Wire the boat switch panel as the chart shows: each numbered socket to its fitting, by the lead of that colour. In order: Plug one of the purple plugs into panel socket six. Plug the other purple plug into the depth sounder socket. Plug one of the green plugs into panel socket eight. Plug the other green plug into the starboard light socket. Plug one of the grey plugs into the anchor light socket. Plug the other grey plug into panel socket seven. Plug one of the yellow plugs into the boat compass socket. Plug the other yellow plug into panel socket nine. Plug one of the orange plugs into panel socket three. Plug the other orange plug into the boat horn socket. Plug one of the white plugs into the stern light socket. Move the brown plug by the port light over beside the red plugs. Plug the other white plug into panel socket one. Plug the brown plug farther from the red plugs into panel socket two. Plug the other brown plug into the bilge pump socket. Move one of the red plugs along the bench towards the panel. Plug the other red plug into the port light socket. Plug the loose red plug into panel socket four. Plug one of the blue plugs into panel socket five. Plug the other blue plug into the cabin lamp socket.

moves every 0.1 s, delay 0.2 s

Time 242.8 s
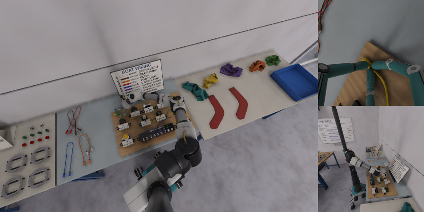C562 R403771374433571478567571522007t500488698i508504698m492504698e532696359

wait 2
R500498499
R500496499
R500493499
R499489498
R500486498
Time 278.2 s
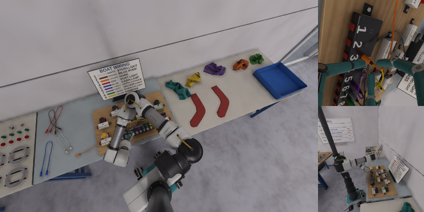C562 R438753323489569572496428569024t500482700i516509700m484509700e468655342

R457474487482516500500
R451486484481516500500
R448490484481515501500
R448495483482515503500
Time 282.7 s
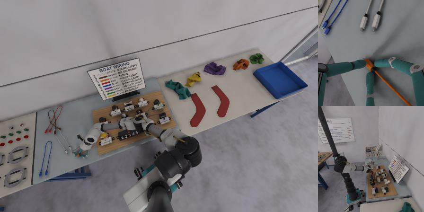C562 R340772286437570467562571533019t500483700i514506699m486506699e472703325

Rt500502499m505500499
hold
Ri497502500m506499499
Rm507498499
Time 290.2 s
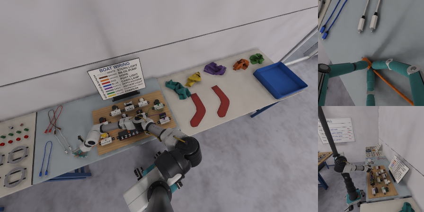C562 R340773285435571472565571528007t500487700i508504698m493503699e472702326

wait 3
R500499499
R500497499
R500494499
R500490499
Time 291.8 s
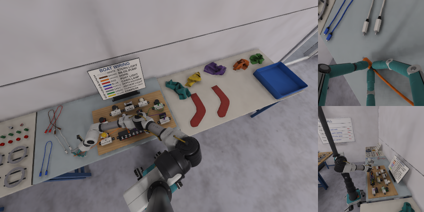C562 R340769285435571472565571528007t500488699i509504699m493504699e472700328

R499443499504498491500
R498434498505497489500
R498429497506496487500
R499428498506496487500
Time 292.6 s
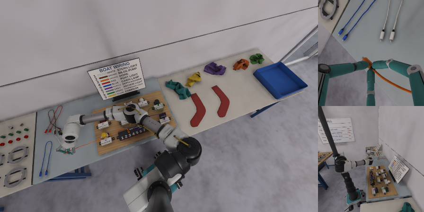C562 R341734286451584476575554537007t500488699i509504699m493504699e461673331

R524442527507496487500
R532454536507497487500
R537466543507497487500
R541480547507497487500
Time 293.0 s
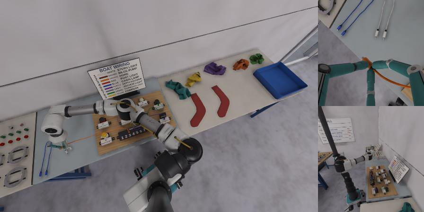C562 R346712292465592481580540544007t500488699i509504699m493504699e457655329

R543490549507496487500
R545497550508496487500
R545500551508496487500
R545502550508496487500
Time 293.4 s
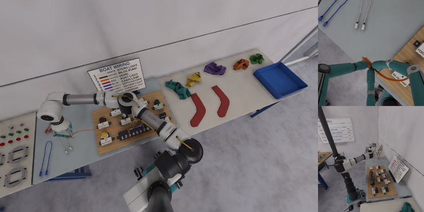C562 R360704308480597488583524550007t500488699i509504699m493504699e462647335

R545503550508496487500
R545503550508496488500
R544502550508497488500
R544503549508497488500
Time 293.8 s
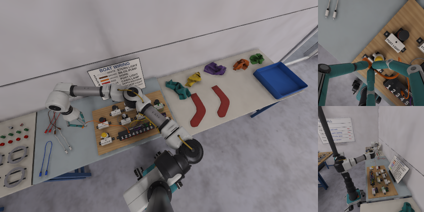C562 R376705326494600496583507555007t500488699i509504699m493504699e468644341

R544503549509497487500
R544503549509496487500
R544503549509496488500
R544504549509496488500
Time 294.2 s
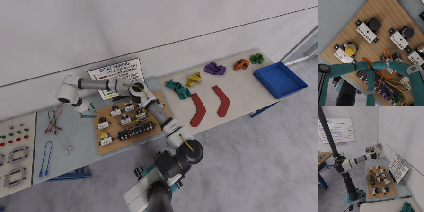C562 R392706344508600505581490559007t500488699i509504699m493504699e475641347

R545505549509496488500
R544507549509497488500
R543511548509497488500
R542520545510497489500e516498510
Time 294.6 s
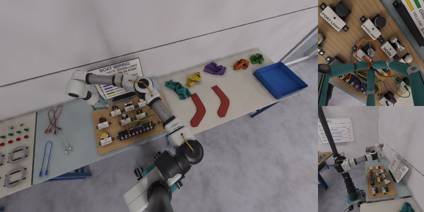C562 R408708362521596516575473560007t500488699i509504699m493503699e482639352

R539529542510496489500e513501508
R533541535510496489500
R525552527509496489500
R515562516510496489500
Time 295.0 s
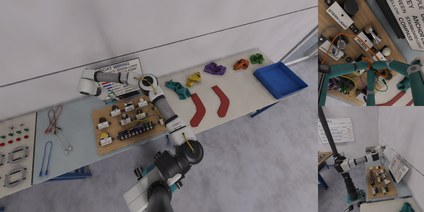C562 R423714379532591527569457559007t500488699i509504699m493503699e488638356

R506566506510496489500
R501565499510496490500
R499559497509497492500
R499548497507498494500
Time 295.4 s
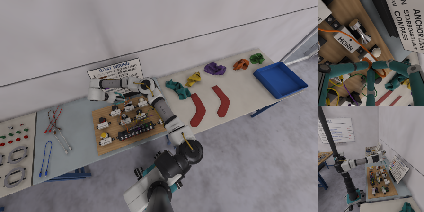C562 R430733387542582539559443557007t500488699i509504699m493503699e485647355

R500537497
R500522498502499498500
hold
hold
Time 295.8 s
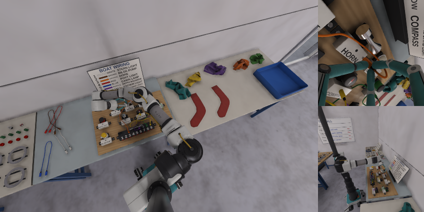C562 R431749388548575546553434553007t500488699i509504699m493503699e477659349

hold
hold
R500502498
R500505498499500499500
R500508498
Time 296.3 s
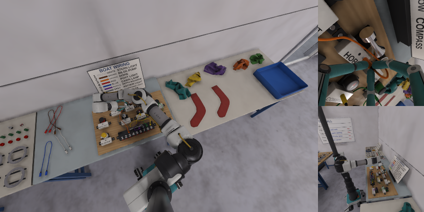C562 R431753388548574547552433553007t500488699i509504699m493503699e476661349

R500507499
R500507498
R500506498
R500505498
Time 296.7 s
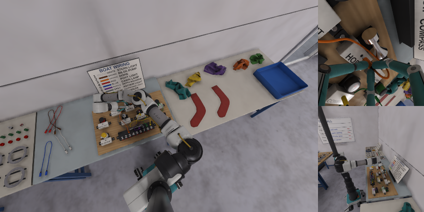C562 R431756388549574546551433553007t500488699i509504699m493503699e476662348

R499505498
hold
hold
R500502499t500499500
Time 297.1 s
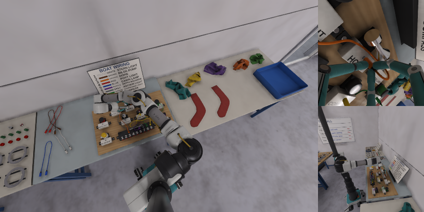C562 R431757388549574546551433553008t500488699i509506699m493505699e475664347

hold
hold
R500504498m508496497
R499507498
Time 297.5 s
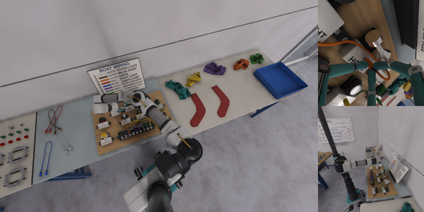C562 R430758388549574547551432553009t500487699i509507699m493506699e474664347

R499510497
R498512497
R498514497
R498515497
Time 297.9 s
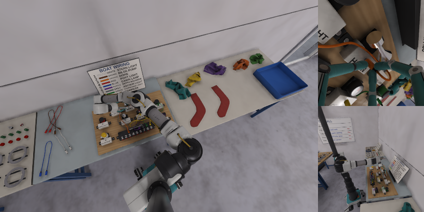C562 R430759388549574547551432553012t500487700i509509699m493508699e474665347

R499513498
hold
hold
hold
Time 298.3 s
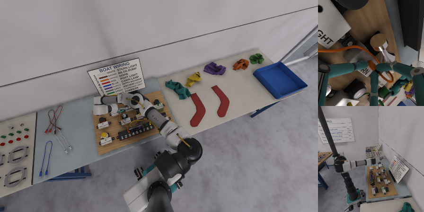C562 R429761388549573547551432552016t500487700i509514699m493513699e472667346

R503501501i495492498m507492498
R505494503i498497500m502497500
R505492504i500501500m499500500
Rt500498500i501502500m499503500
Rt500497500i502504500m498504500
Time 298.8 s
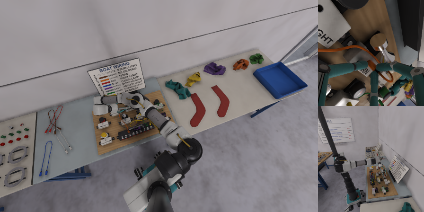C562 R429760388549573547551432553015t500487700i509512699m493511699e473666346

Rt500496500i503502500m498503500
Rt500497500i504499500m495499500
R499498498t500498500i504496500m495497500
R497495496i503495500m495496500
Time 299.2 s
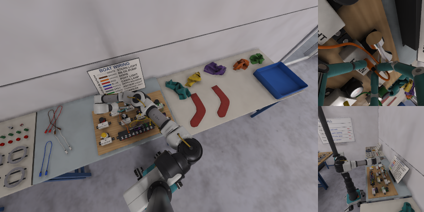C562 R430759388549574546551433553021t500484700i511515699m491514699e474665347

R495491494i502497500
R492487491i501498500m498498500
R491486490i501499500
R493488492
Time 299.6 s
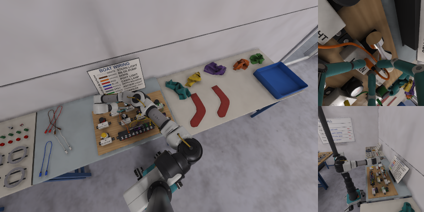C562 R430758387549574546551433553024t500482700i515510699m485510699e474664346

hold
R499497497
hold
hold
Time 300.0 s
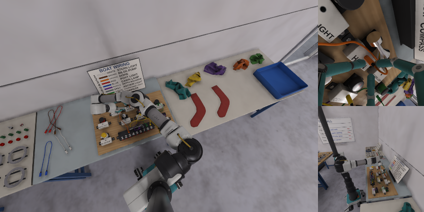C562 R427755385549574546551433553024t500482700i516509699m484509699e473662345

hold
R500488499
R500478498499498501500
R501469496496494504500
R502468491493489507500
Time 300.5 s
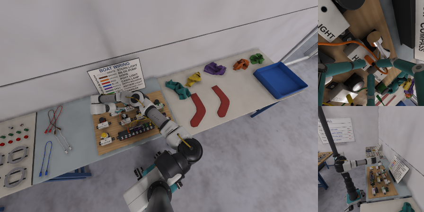C562 R427754385549574546551433554024t500482700i516509699m484509699e473662345

R502470486490486509500
R500474480489484509500
R499480474488484508500
R497485471488484508500
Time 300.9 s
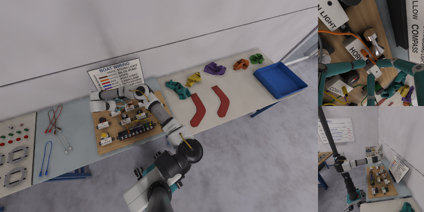C562 R427745383539580546549440563024t500482700i516509699m484509699e482653353

R497490469487484507500
R497493469487484507500
R497496469487484506500
R496497469486485506500
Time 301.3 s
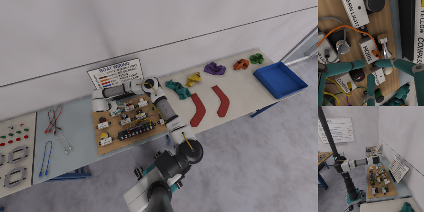C562 R425740374522589540541454579024t500482700i516509699m484509699e492647359

R496498469486485505500
R496498470485484504500
R496498470485484504500
R495498470485484503500
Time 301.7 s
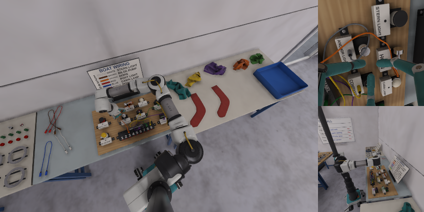C562 R423739363509595528527470591024t500482700i516509699m484509699e500647362

R496499470485484502500
R495499472486485502500
R496499479490489501500
hold
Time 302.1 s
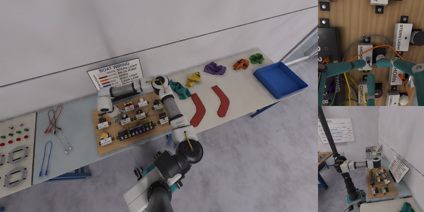C562 R421739352502599513510487599024t500482700i516509699m484509699e504650364

hold
hold
R500499499
hold
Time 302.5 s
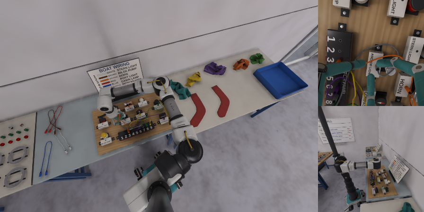C562 R420739346500600504500496600024t500482700i516509699m484509699e505652364

B502501501
B507506504
B515514509
B523523514
B530530518
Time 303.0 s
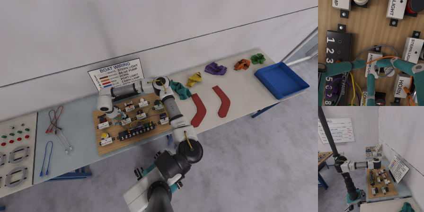C562 R419739346500600504500496600024t500482700i516509699m484509699e504652364

B536536522
B542541525
B546545528
B549548530
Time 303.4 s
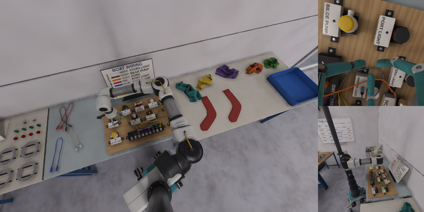C562 R417739345500600504500496600024t500482700i516509699m484509699e505652362

B550549531
B550549531
B549548530
B547546528
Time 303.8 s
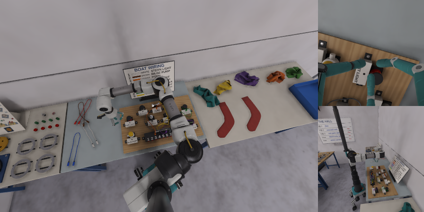C562 R419739345500600504500496600024t500482700i516509699m484509699e508652362

B543542526
B537537523
B531531520
B525524515
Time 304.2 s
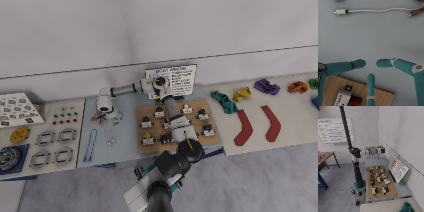C562 R420739346500600504500496600024t500482700i516509699m484509699e509652363

B518516511
B509509506
hold
hold
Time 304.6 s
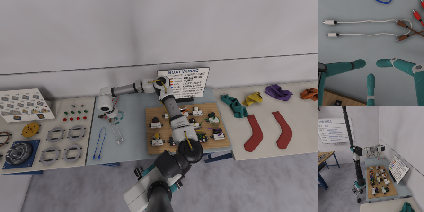C562 R422739347501600504500496600024t500482700i516509699m484509699e509652365

hold
hold
hold
hold
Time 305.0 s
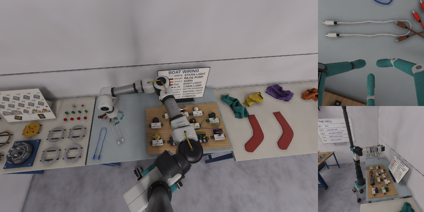C562 R420739347500600504500496600024t500482700i516509699m484509699e506652365

hold
hold
hold
R500499497499499500500
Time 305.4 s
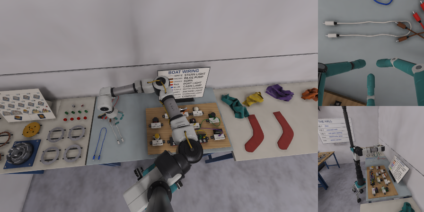C562 R420739346500600504500496600024t500482700i516509699m484509699e505652364

R499499487495494500500
R497499476490488499500
R496499468486484499500
R495500465484482498500
R495504465484482497500
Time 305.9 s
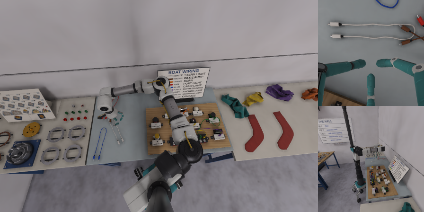C562 R420739344500600501497499600024t500482700i516509699m484509699e505654364

R495510467484482496500
R495519472484482496500
R496527478485482495500
R496533486485482494500
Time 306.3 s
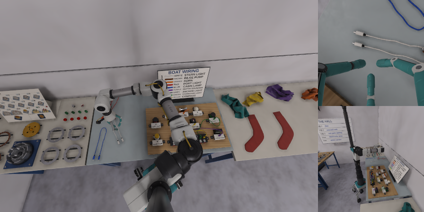C562 R418740330506598481474520595024t500482700i516509699m484509699e500660363

R496535491486483493500
R497534495489486494500
R498529497493490496500
R500519498496494498500
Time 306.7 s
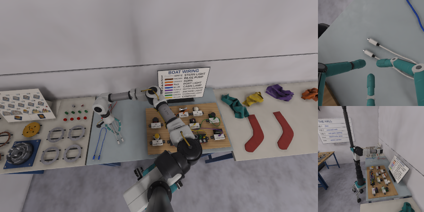C562 R418750324518592466458538582024t500482700i516509699m484509699e492670357

hold
hold
hold
hold
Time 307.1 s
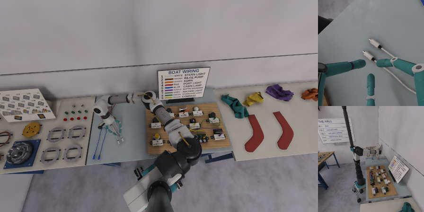C562 R418758323525589461452546575024t500482700i516509699m484509699e488676353

R502509495494502496500
R505521491488503492500
R508531488483503489500
R508533488483503490500
R506531490488502493500
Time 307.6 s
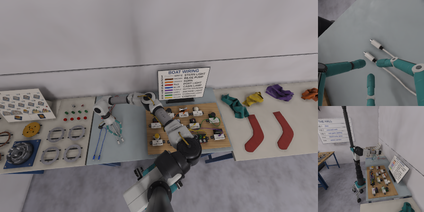C562 R419761322528586456455552573024t500482700i516509699m484509699e486679352

R504526492
R502517495
R501508497500500500500
hold
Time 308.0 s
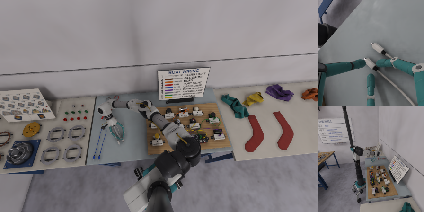C562 R422770318534575443462566564024t500482700i516509699m484509699e481689343

Rm500503501
Ri501504502m500504502
hold
Rt500503500i487496499m513497499
Ri486497498m514498498
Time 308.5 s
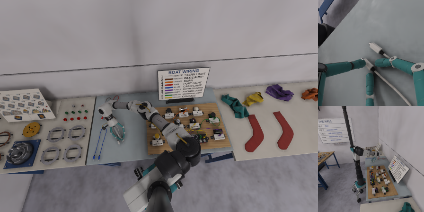C562 R422772318534574442462567564021t500482700i515506699m485506699e480690343

Ri488499498m512499498
Ri496504500m503504501
Rm502505501
Ri498504501
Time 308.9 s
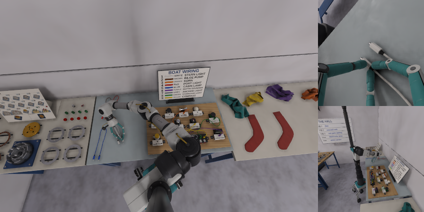C562 R422773318534574442462567564009t500485700i508503698m492504698e480690343

Rm500505501
Ri499504501
Ri500504501m499505502
Ri501504501m498505502
